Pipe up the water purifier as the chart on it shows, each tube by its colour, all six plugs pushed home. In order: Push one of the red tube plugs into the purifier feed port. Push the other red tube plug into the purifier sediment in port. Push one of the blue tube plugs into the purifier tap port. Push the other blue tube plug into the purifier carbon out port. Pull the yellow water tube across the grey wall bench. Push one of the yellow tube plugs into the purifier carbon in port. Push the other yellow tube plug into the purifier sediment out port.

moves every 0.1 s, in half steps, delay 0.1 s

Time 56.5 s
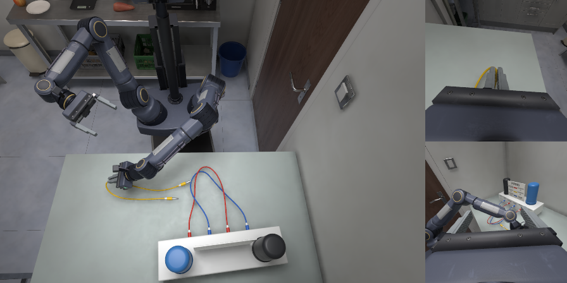C562 R408690371589518459457508410110e382672469 L389768343418557500500500600005e495709391

L482544592500524500500
L502540585500518500500
L512538583500514500500
L521532574500510500500
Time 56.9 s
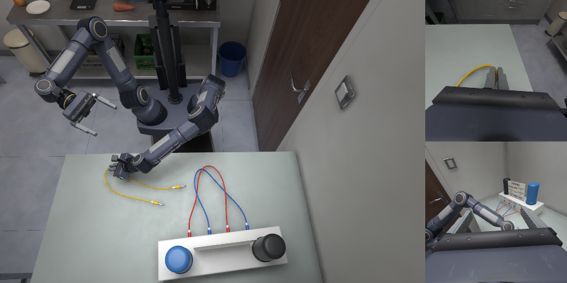C562 R408690371589518459457508410110e382672469 L385778362419557514517500599005e494712390

L521524559500508500500e531508493
L512512532e518508494
L504504511e503504498
Le498500501
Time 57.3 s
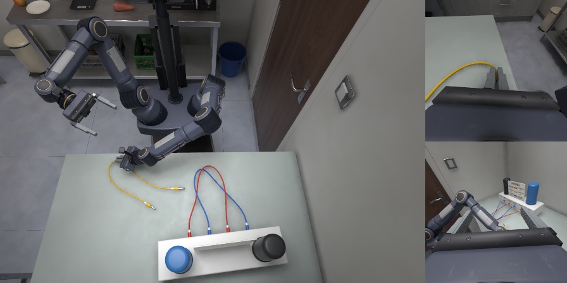C562 R408690371589518459457508410110e382672469 L388783374420557518522500597005e499712389

hold
hold
hold
hold
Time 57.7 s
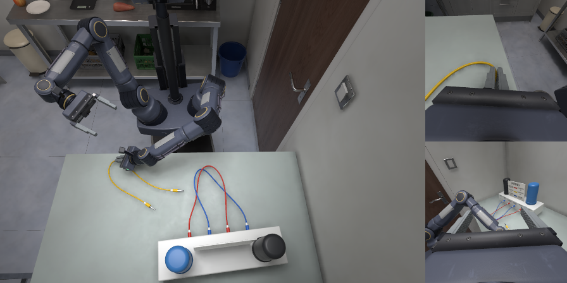C562 R408690371589518459457508410110e382672469 L388783374420558518523500597005e499712389

hold
hold
L502498503
L502498503500500500526
hold
